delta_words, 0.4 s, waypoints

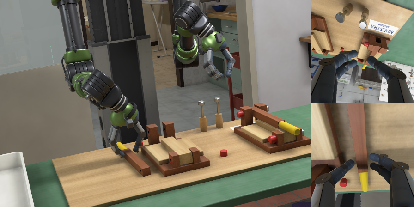R -149 543 1524, -3 100 8, -93 0 -36, 33, tips 0 -26 146, 12 24 147, -12 24 146. L 186 379 1712, 15 88 -45, 90 8 44, 21, tips 0 20 145, 12 -18 146, -12 -18 146. Base. Camera 586, -3 26 97, 99 12 0

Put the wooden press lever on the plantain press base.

R down 11 tipaway 0 open 1t500501499i500500500m500500500 L right 0 tipaway 0 close 1t500500500i500500500m500500500 B500500500
